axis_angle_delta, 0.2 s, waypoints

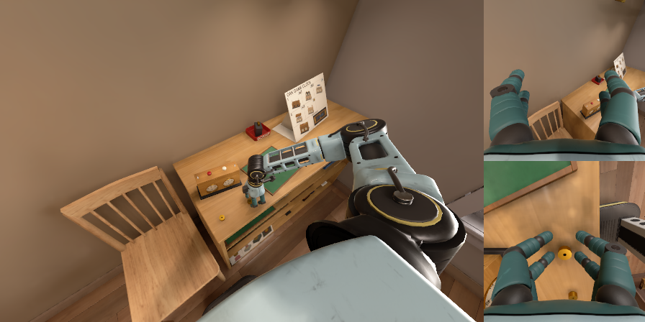R 383 -280 21, 0 0 -100, -99 17 0, 32, tips 18 -24 131, 19 24 131, -19 24 131, -19 -24 131. L 436 197 561, 79 -60 -14, -61 -79 -1, 112, tips 19 66 131, 19 -66 131, -19 -66 131, -19 66 131. Base. Head -33 48. Camera 119 -43 673, 55 -37 -75, -55 -83 0

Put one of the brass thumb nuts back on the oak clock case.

right position: 0.0 0.0 -0.5; rotation: 0.14 -0.99 0.00 0.2; gripper: 3.2; thumb: 0.0 0.0 0.0; index: 0.0 0.0 0.0; middle: 0.0 0.0 0.0; ring: 0.0 0.0 0.0
left position: 0.0 0.0 0.0
base: 0.0 0.0 0.0
